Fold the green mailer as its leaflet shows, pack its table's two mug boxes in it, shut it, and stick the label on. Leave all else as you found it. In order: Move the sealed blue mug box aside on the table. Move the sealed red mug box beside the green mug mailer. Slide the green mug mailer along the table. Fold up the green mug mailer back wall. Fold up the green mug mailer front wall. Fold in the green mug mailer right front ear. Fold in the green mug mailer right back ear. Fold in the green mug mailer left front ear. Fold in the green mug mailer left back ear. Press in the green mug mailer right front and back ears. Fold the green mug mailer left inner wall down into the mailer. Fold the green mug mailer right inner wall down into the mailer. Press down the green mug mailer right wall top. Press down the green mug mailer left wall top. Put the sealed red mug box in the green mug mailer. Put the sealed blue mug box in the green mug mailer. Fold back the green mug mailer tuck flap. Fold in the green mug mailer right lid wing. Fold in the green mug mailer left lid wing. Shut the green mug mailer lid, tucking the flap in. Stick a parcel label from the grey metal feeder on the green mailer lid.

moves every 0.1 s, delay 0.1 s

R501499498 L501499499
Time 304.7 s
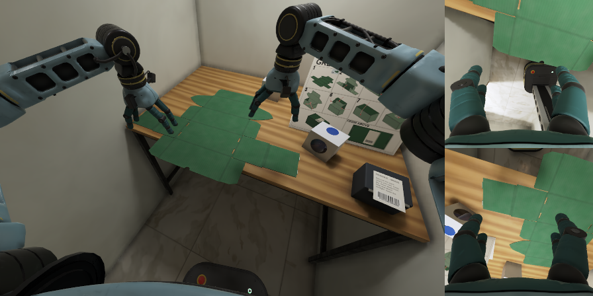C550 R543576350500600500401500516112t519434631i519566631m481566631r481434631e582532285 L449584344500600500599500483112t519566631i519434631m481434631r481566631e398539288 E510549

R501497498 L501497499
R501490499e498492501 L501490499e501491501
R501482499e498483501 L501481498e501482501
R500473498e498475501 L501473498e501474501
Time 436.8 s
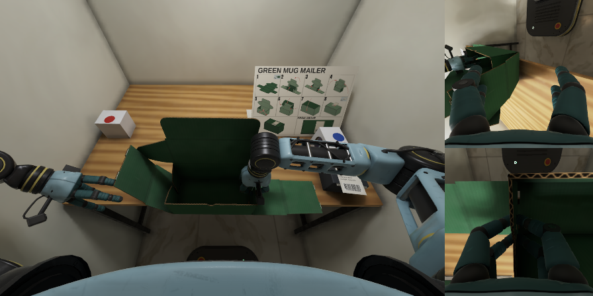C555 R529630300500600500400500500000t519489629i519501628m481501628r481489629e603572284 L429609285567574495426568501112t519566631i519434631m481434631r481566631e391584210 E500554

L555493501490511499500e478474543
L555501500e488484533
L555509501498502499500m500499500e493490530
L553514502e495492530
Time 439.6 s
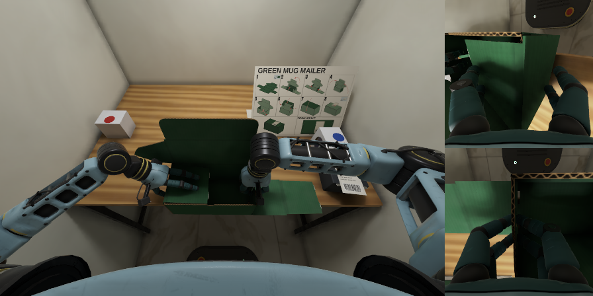C555 R528630300500600500400500500000t519489629i519501628m481501628r481489629e603572284 L469628299554584500416554501112t519562631i519432630m481432630r481552631e389586242 E500554

L499505499500500511500r500495500
L499505499500500511500r500495500
L498505499500500510500r500495500
Ri501465467m501464466r501540469 L498504499500500510500r500495500
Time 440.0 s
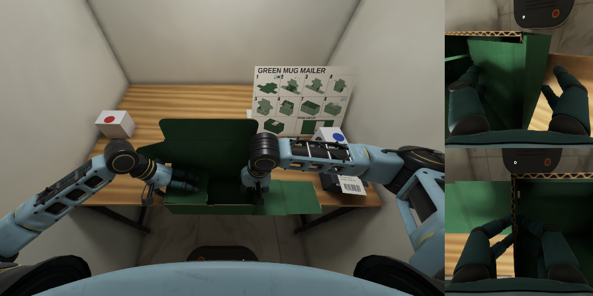C555 R528630300500600500400500500000t519489629i519501628m481501628r481489629e603572284 L468630299544590499410544501112t519562631i519432630m481432630r481548631e390587245 E500554

Ri501465467m501464466r501540469 L498504499500500510500i500499500r500495500
Ri501465467m501464466r501540469 L498504500500500510500m500499500r500495500
Ri501465467m501464466r501540469 L497504500500500510500m500499500r500495500
Ri501465467m501464466r501540469 L497503500500500510500i500501500m500501500r500495500
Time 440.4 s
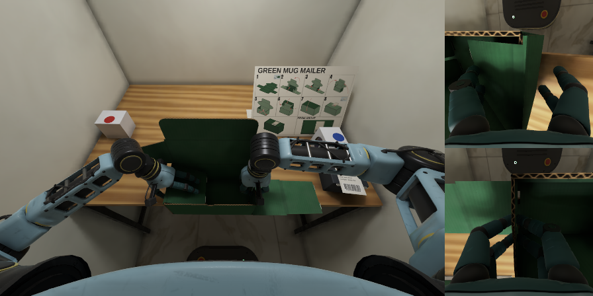C555 R528630300500600500400500500000t519489629i519501628m481501628r481489629e603572284 L467632299533594499406533501112t519562631i519431630m481431630r481542631e392589248 E500554

Ri501465467m501464466r501540469 L497503499501500510500m500501500r500495500
Ri501465467m501464466r501540468 L497503499501500510500r500495500
Ri501465467m501464466r501540469 L497502499500500509500r500495500
Ri501465467m501464466r501540469 L496502499500500509500i500501500r500495500
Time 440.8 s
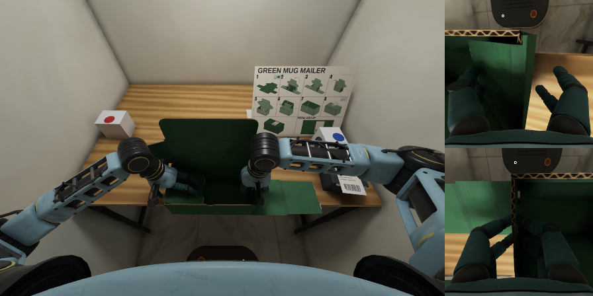C555 R528630300500600500400500500000t519489629i519501628m481501628r481489629e603572284 L465633299522597500403522501112t519562631i519431629m481431629r481537631e394590251 E500554

Rt499526484i501465467m501464466r501540469 L496502500500500509500i500500501r500495500
Ri501465467m501464466r501540469 L496502499500500510500i500499500m500500501r500495500
Ri501465467m501464466r501540469 L496501500500500509500m500500501r500495500
Ri501465467m501464466r501540469 L497501499500500507500m500501500r500495500
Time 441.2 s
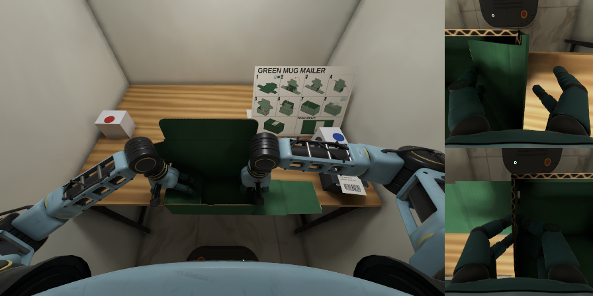C555 R528630300500600500400500500000t519489629i519501628m481501628r481489629e603572284 L463634299510599500401510501112t519562631i519429629m481429629r481531631e397592255 E500554

Ri501465467m501464466r501540469 Li500501500m500501500r500495500
Ri501465467m501464466r501540469 Lr500495500
Ri501465467m501464466r501540469 Lr500495500
Ri501465467m501464466r501540469 Lr500495500
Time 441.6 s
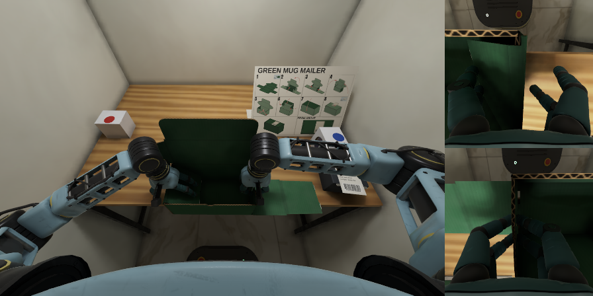C555 R528630300500600500400500500000t519489629i519501628m481501628r481489629e603572284 L463634299507600500400507501112t519562631i519429629m481429629r481526631e397592256 E500554

Ri501465467m501464466r501540469 Lr500495500
Ri501465467m501464466r501540469 Lr500495500
Ri501465467m501464466r501540469 Lr500495500
Ri501465467m501464466r501540469 Lr500495500
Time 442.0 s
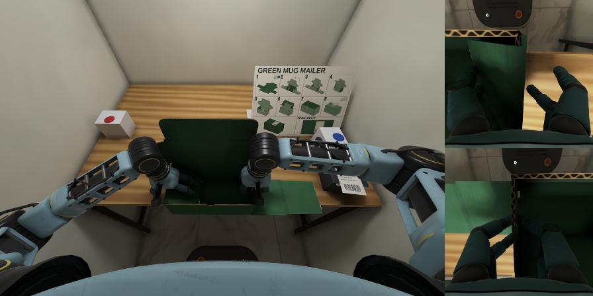C555 R528630300500600500400500500000t519489629i519501628m481501628r481489629e603572284 L463634299507600500400507501112t519562631i519429629m481429629r481521631e398592256 E500554

Ri501465467m501464466r501540469 Lr500495500
Ri501465467m501464466r501540469 Lr500495500
Ri501465467m501464466r501540469 Lr500495500
Ri501465467m501464466r501540469 Lm500502501r500499500
Ri501465467m501464466r501540469 Lt500493502i500511504m500511504r500491497
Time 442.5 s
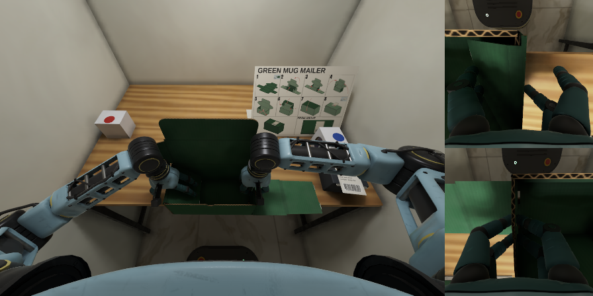C555 R528630300500600500400500500000t519489629i519501628m481501628r481489629e603572284 L463634299507600500400507501112t519562631i519429629m481429629r481515632e397592256 E500554

Ri501465467m501464466r501540469 Lt500492502i500513505m500513505r500490496
Ri501465467m501464466r501540469 Lt500492502m500513505r500489496
Ri501465467m501464466r501540469 Lt500493501i500512504m500513504r500488496
Ri501465467m501464466r501540469 Lt500494500i500510503m500511503r500487495
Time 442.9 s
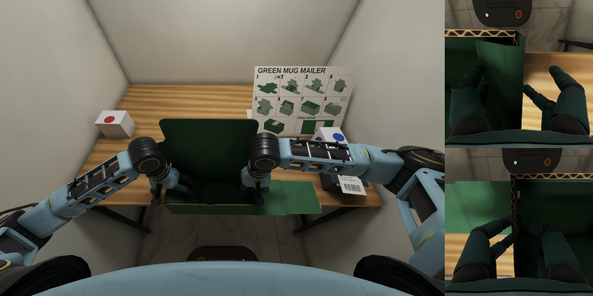C555 R528630300500600500400500500000t519489629i519501628m481501628r481489629e603572284 L463634299507600500400507501101t519555633i519438632m481438632r481514631e398592255 E500554

Ri501465467m501464466r501540468 Lt500494500i500511502m500511502r500486494
Lt500495500i500510502m500511502r500485494
Lt500494500i500511502m500512501r500483493
Lt500493500i500512501m500512501r500481493
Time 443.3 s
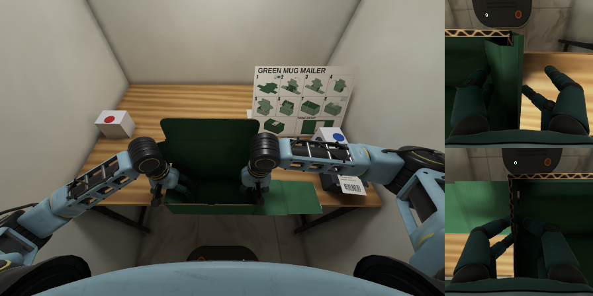C555 R529630300500600500400500500000t519489629i519501628m481501628r481489629e603572284 L462634299507600500400507501084t519548633i519448635m481448635r481511630e398592255 E500554

Lt500493499i500512500m500512500r500481492
Lt500493499i500512499m500513499r500480491
Lt500493499i500512498m500512498r500480490
Lt500491498i500514497m500515497r500477489
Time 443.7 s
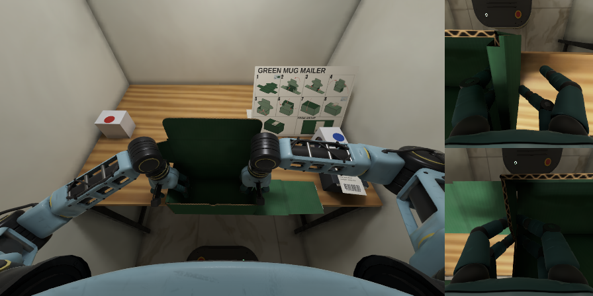C555 R529630300500600500400500500000t518489629i519501628m481501628r481489629e603572284 L462634299507600500400507500062t519539632i519461635m481461635r481504629e397592255 E500554

Lt500492498i500513497m500513497r500477488
Lt500494498i500513497m500514497r500476486
R500502499 Lt500496499i500513497m500514497r500474484
Lt500497500i500514498m500515498
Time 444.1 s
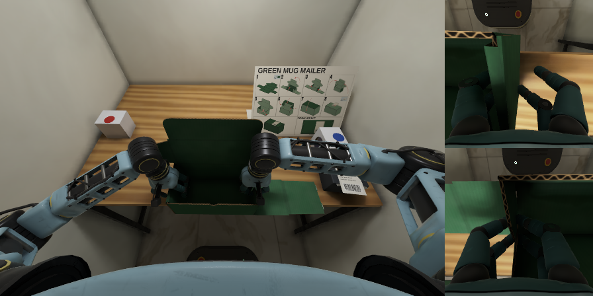C555 R529630300500600500400500500000t518489629i519501628m481501628r481489629e603572284 L462634299507600500400507500048t519530630i519466633m481466633r481503630e398592255 E500554

Lt500497500i500514498m500515497r500473482
Lt500497500i500514498m500515498r500473482
Lt500497500i500514498m500515497r500472481
Lt500497499i500515497m500515497r500472480
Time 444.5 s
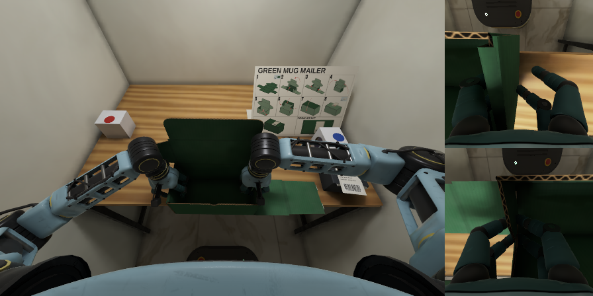C555 R529630300500600500400500500000t518489629i519501628m481501628r481489629e603572283 L462634299507600500400507500041t519527630i519470633m481470633r481501630e398592255 E500554

Lt500497499i500515496m500516496r500471479
Lt500497499i500515496m500516496r500471478
Lt500497499i500515496m500515496r500471477
Lt500497499m500514496r500472477
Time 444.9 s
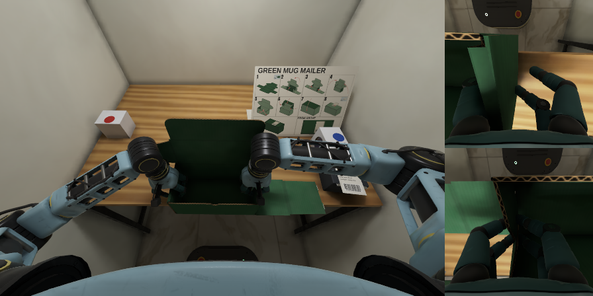C555 R529630300500600500400500500000t518489629i519501628m481501628r481489629e603572283 L462634299507600500400507500029t519523629i519477632m481477632r481498628e397592255 E500554

Lt500497499i500512496m500513496r500471476
Li500514496m500515495r500471475
Lt500497500i500515496m500516495r500470474
Li500516495m500517495r500469473
Lt500497500i500517495m500518494r500468472
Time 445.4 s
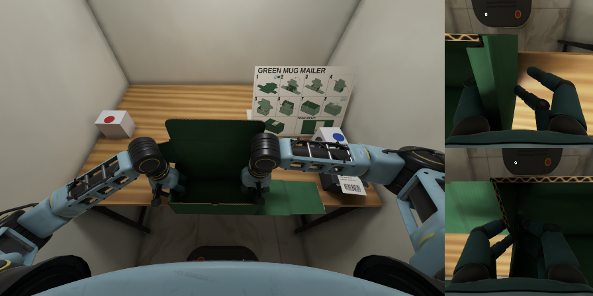C555 R529630300500600500400500500000t518489629i519501628m481501628r481489629e603572283 L462634299506600500400506500024t519519628i519479632m481478631r481498628e398592255 E500554

Lt500497499i500518493m500519493r500467470
Lt500497499i500520493m500521493
Li500521492m500522492r500466468
Lt500498499i500522492m500523491r500465467
Lt500498499i500523491m500524490r500465466
Lt500497499i500524490m500525490r500464465
Lm500526489r500464464
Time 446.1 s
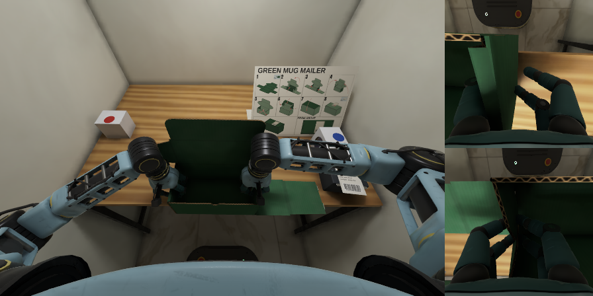C555 R529630299500600500400500500000t518489629i519501628m481501628r481489629e603572283 L462634299507600500400507499017t519513626i519480631m481479631r481498629e397592255 E500554

Li500524490
hold
hold
hold
Lt500501500
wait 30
R495502499 L497499499
R491501500 L492499499500502500500
R487501500 L487499499
R486501500 L485499499
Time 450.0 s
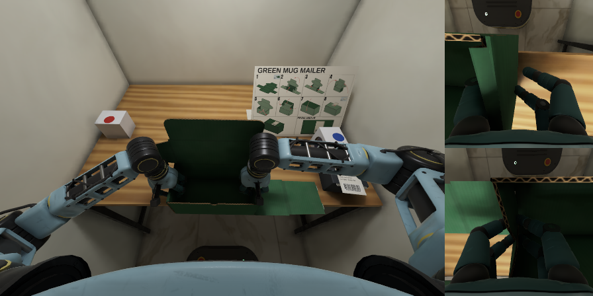C555 R527630300500600500400500500000t518489629i519501628m481501628r481489629e601573285 L460634299506600500400506499017t519513626i519480631m481479631r481498628e395591254 E500554

R486500500 L485499499
R487500500 L485499499
R487500501 L485499499
R488500501 L485499499500501500500
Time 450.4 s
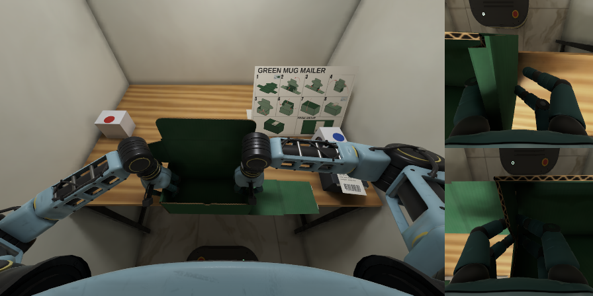C555 R523630300500600500400500500000t518489629i519501628m481501628r481489629e597574287 L455634299507600500400507499017t519513626i519480631m481479631r481498628e392587251 E500554

R488500500 L485499499
R489499500 L486500499
R492499500 L490499499
hold
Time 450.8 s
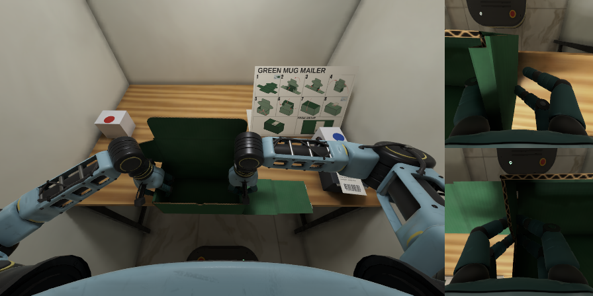C555 R519630300500600500400500500000t518489629i519501628m481501628r481489629e594574288 L450634300507600500400507498017t519513626i519480631m481479631r481498628e389584249 E500554

hold
hold
R501500499500499500500
hold
R500500499
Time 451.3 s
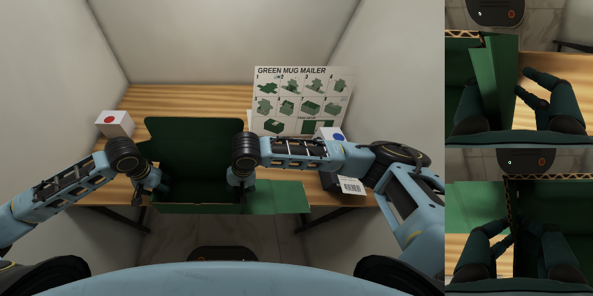C555 R518630300500600500400500500000t518489629i519501628m481501628r481489629e593575289 L449634299507600500400507498017t519513626i519480631m481479631r481498628e388583249 E500554

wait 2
R500501499 Li500523491m500524490r500467468
R501502499 Lt500503502i500515495m500516495r500484486
L502500499t500506504i500504499m500505499r500511500
R501502500 L503500499t500508505i500499500m500500499r500523503
L503500499t500505503m500499500r500524503
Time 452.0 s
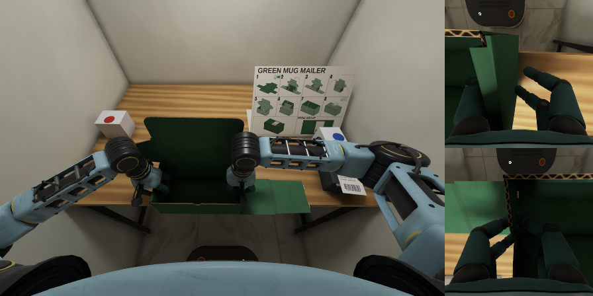C555 R518630300500600500400500499000t518489629i519501628m481501628r481489629e593575289 L449634299507600500400507499019t519516628i519480631m481480631r481500628e389583249 E500554

L503499500t500503501
L504499500m500499500r500508501
L505500500r500501500
L505500499
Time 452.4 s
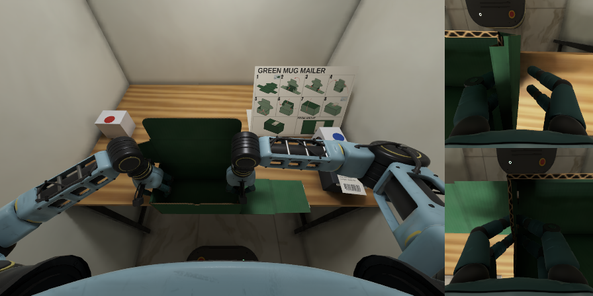C555 R518630300501600500400501499000t518489629i519501628m481501628r481489629e593575289 L451634300507600500400507500026t519521631i519479631m481479631r481523631e390584250 E500554

L505499499
L505499499
Rt501526484i499465467m499465466r499540468 L504499500
L503500500
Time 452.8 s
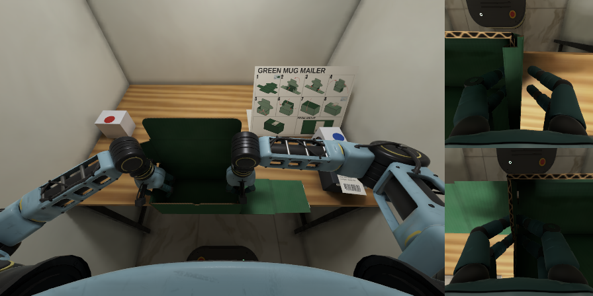C555 R518630300501600500400501499000t518489629i519501628m481501628r481489629e593575289 L452634300507600500400507500026t519521631i519479632m481479631r481522631e390585251 E500554

hold
hold
hold
Lt500495500i500506500m500505500r500495500
L499499499
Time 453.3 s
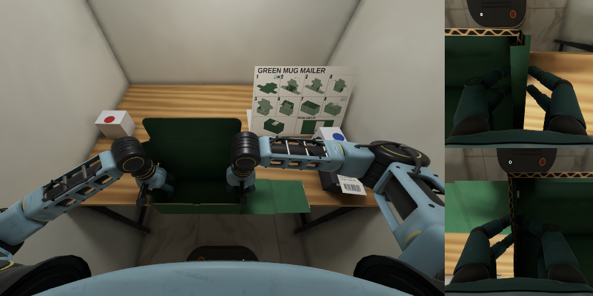C555 R518630300501600500400501499000t520489629i519501628m481501628r481489629e593575289 L453634300507600500400507500026t519521631i519479632m481479631r481522631e391586251 E500554

Lt500495500i500506500m500505500r500495500
Lt500495500i500506500m500505500r500495500
L499500500t500495500i500506500m500505500r500495500
Lt500495500i500506500m500505500r500495500
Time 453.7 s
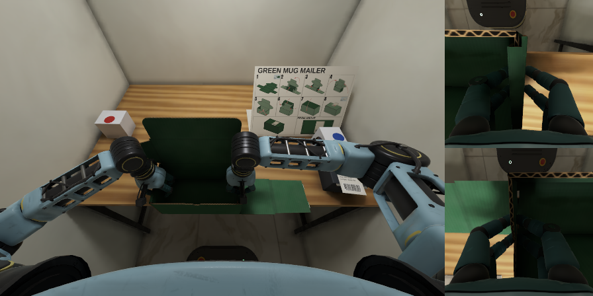C555 R518630300501600500400501499000t520489629i519501628m481501628r481489629e593575289 L452634300507600500400507500013t519515631i519486632m481485631r481516631e390585251 E500554

Lt500501500i500506500m500505500r500495500
Li500506500m500505500r500497500
Li500501499m500505500r500500499
Lm500503500
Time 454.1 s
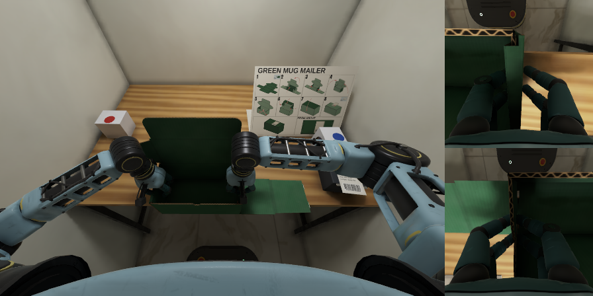C555 R518630300501600500400501499000t520489629i519501628m481501628r481489629e593575289 L452634300507600500400507500009t519515631i519490632m481490632r481514631e390585251 E500554

Lt500487495i500521489m500518491r500480491
Lt500475487i500536475m500533477r500463477
Lt500468479i500544461m500542462r500455463
Rt499521489i500472477m500471477r500533478 Lt500470481
Rt500507497i500489494m500489494r500512495 Lr500457464
Rt500499500i500501500m500501500r500499500 Lm500541463
Rt500497500i500503500m500503500r500497500
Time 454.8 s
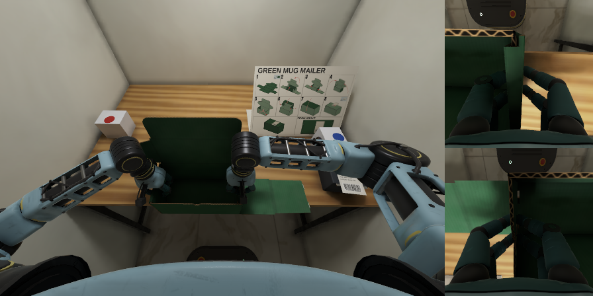C555 R518630300501600500400501499000t520488629i519502628m481502629r481488630e593575289 L452634300507600500400507500002t519511630i519493631m481492631r481511630e390585250 E500554

Rt500495500i500505500m500505500r500495500
R500502499t499481501i500526501m500527501r500482500
Rt499465501i500539502m500538502r500466500
Rt499466500i500537502m500537501r500464499
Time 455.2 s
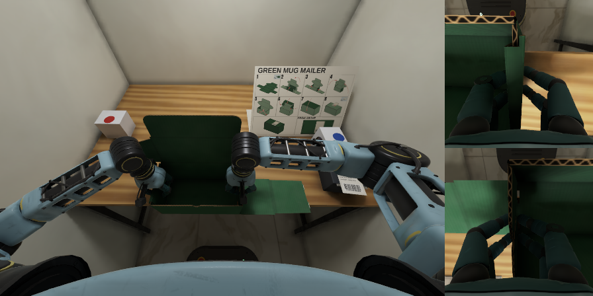C555 R518631300500600500400500499011t520481629i519509629m481509629r481482630e593575289 L452634300507600500400507500002t519511630i519493631m481492631r481511630e390585250 E500554

Rt500482500i500524501m500524500r500480500
Rt500498500r500494500
R501500499m500505500r500502501
hold
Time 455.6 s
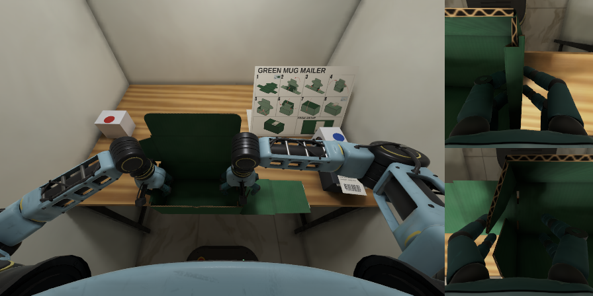C555 R518631300500600500400500499076t519452631i519544631m481544631r481452631e593575289 L452634299507600500400507500002t519511630i519493631m481493631r481511630e390585250 E500554

R502497498
R509481496500501500500 L501502499
R517464493500503501500 L501504499
R518455493498510503500e520480496 L501506498
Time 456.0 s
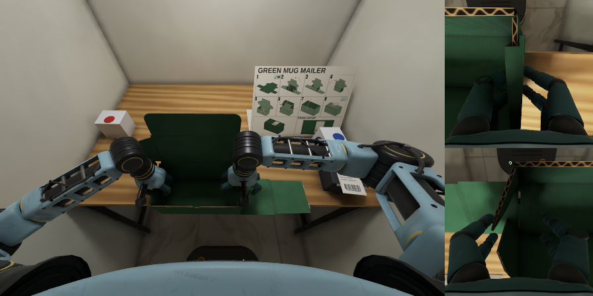C555 R519627299500600500400500500075t519454631i519545631m481546631r481454631e594574289 L452634300507600500400507500002t519511630i519493631m481493630r481511630e390585250 E500554

R514457494495519505500 L501508498
R510468496492528507500
R509480497491535508500
R510491497490539509500
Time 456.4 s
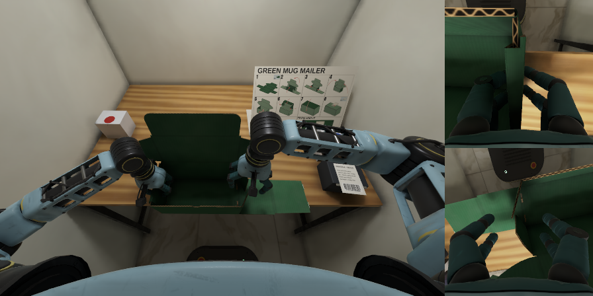C555 R524614298493600495403494524075t519454631i519545631m481546631r481454631e601569287 L452634300507600500400507500002t518511630i519493630m481493630r481511630e390585251 E500554

R510497497489541510500
R510500497489541510500
R510501497489540511500
R510502497490539511500
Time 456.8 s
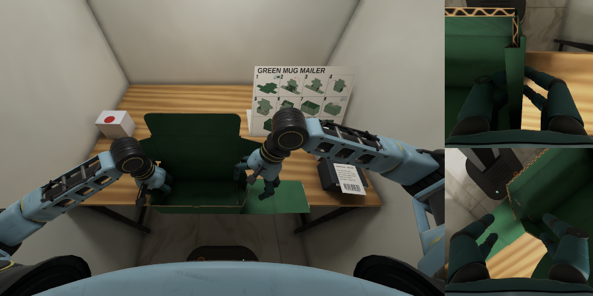C555 R527613297477597490427490568075t519454631i519545631m481546631r481454631e609570279 L452634300506600500400506500002t518511630i519493630m481493630r481511630e390585251 E500554

R510504497490537512500
R511506497490535513500
R510507498490532515500
R510509498491528516500
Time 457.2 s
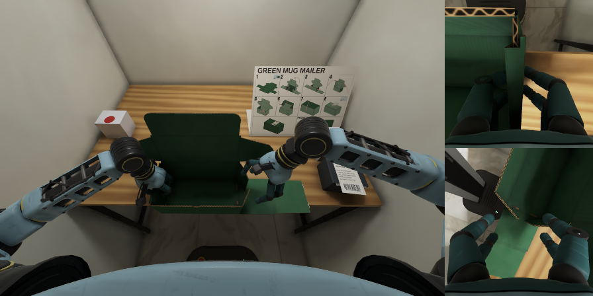C555 R530614296459591492465492593075t519454631i519545631m481546631r481454631e619569268 L452634300506600500400506500002t518511630i519493630m481493630r481511630e390585251 E500554

R509511499491524518500
R509513499493519519500
R508514500494515521500
R508516501496509521500
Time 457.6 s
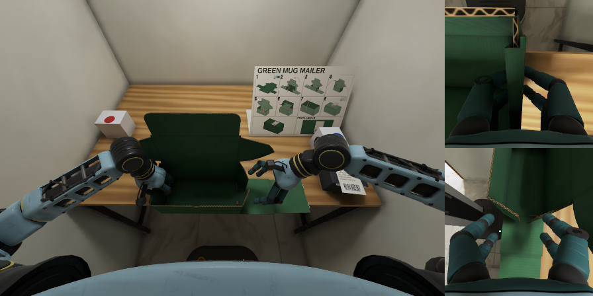C555 R533619296437577498496499600075t519454631i519545631m481546631r481454631e628564251 L452634300506600500400506500002t518511630i519493630m481493630r481511630e390585251 E500554

R507518503498505522500
R507519504500502522500
R506519504500501522500
R504519504501501522500
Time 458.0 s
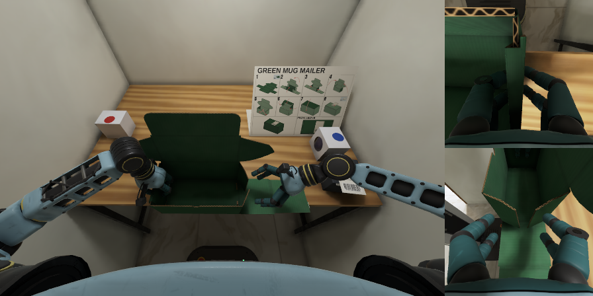C555 R535624297418558500500501600075t519454631i519545631m481546631r481454631e629564246 L452634300506600500400506500002t518511630i519493630m481493630r481511630e390585251 E500554

R501519504501500522500
R497519504501500523500e491527503
R493518504501500523500e487533504
R487518504501501523500e482540502
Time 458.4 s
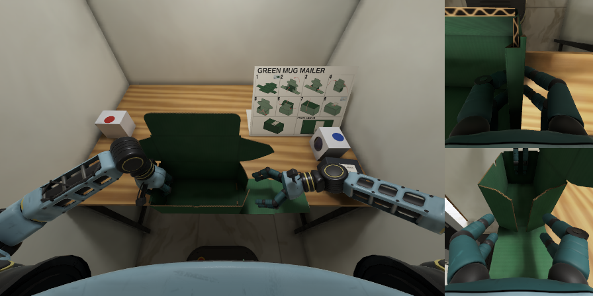C555 R534631298406533500500500600075t519454631i519545631m481546631r481454631e626573247 L452634300506600500400506500002t518511630i519493630m481493630r481511630e390585251 E500554

R481517504501501521500e477545499
R474512503500501515500e477540498
R469506501e480531498
R466502500500500502500e484524499
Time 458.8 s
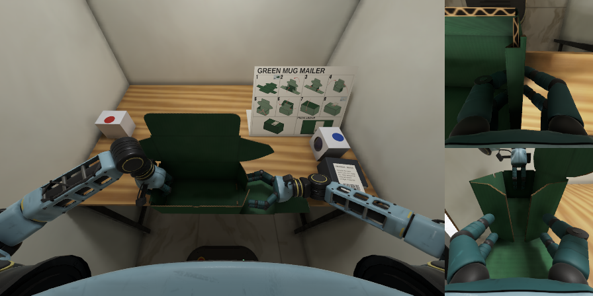C555 R526635300401514500500500600075t519454631i519545631m481546631r481454631e618587247 L452635300506600500400506500002t518511630i519493630m481493630r481511630e390585251 E500554

R465501500e485521500
R464501500e485518503
R462501500
R462500500i500501500
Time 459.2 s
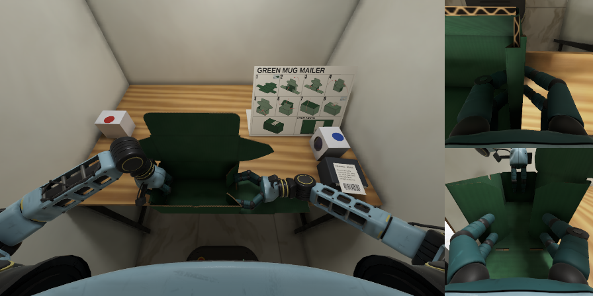C555 R514635300401513500500500600073t519455631i519544631m481545631r481455631e612594247 L451634300506600500400506500002t518511630i519493630m481493630r481511630e390585251 E500554

R462500500
R464500500
R469501500
R496500500r500498499
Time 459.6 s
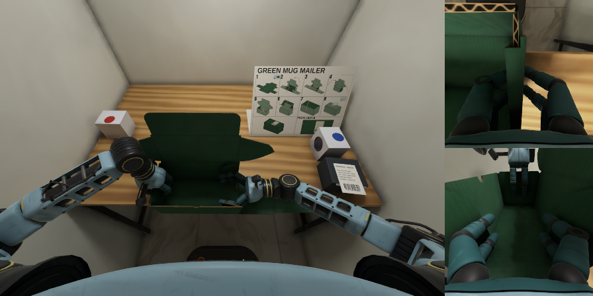C555 R503635300401513500500500600075t519454631i519545631m481544631r481456631e608597250 L452634300506600500400506500002t518511630i519493630m481493630r481511630e390585251 E500554

R526499499m500502500
R548498499r500497499
R556498499r500497500e526477486
R557498499e524477487
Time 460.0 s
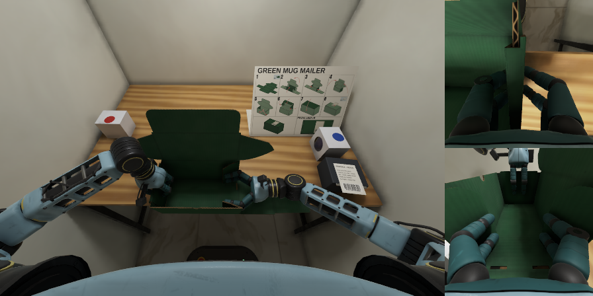C555 R514635300401514500500500600075t519454631i519545631m481545631r481455631e613594247 L452634300506600500400506500002t518511630i519493630m481493630r481511630e390585251 E500554

R554498500e518482485
R538498500m500500501r500500501e510490487
Rm500499500r500501500
Rm500499500
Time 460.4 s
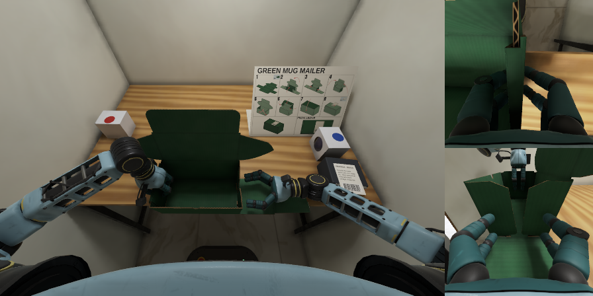C555 R528635300401514501501500600075t519454631i519546631m481546631r481453631e617589243 L452635300506600500400506500002t518511630i519493630m481493630r481511630e390585251 E500554

R501500500 L500508499
hold
hold
hold
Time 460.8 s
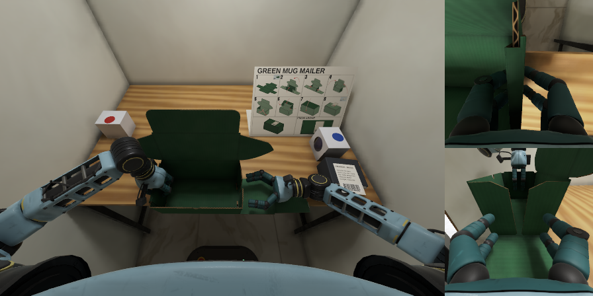C555 R529635300401514500500500600075t519454631i519546631m481545631r481454631e617589243 L451635300506600500400506500002t518511630i519493630m481493630r481511630e390585251 E500554

hold
Rt500495500i500505500m500505500r500495500
Rt500481498i500519498m500520498r500481498
Rt500464491i500536491m500537491r500464491
Rt500459484i500541484m500542484r500458484
Rt500471485i500533483m500533483r500467483
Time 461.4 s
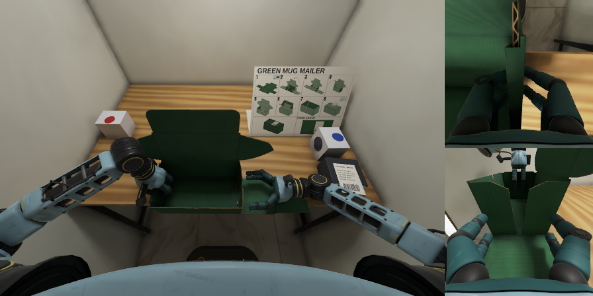C555 R529635300401514500500500600112t519429627i519568628m481569628r481432628e617589243 L451635300506600500400506500002t518511630i519493630m481493630r481511630e390585251 E500554

Rt500484489r500481487
Ri500509493m500508493
hold
R499500500
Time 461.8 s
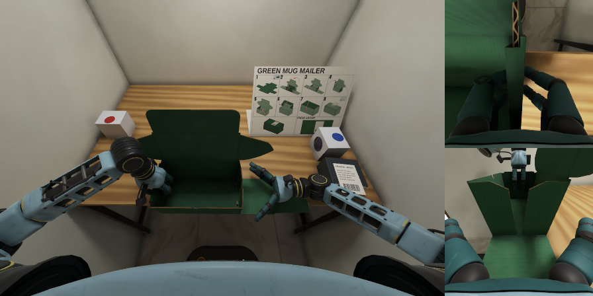C555 R529635300401514500500500600112t519406613i519593614m481593614r481407614e617589243 L451635300506600500400506500002t518511630i519493630m481493630r481511630e390585251 E500554

R494499500
R488497500
R483496500
R480495500
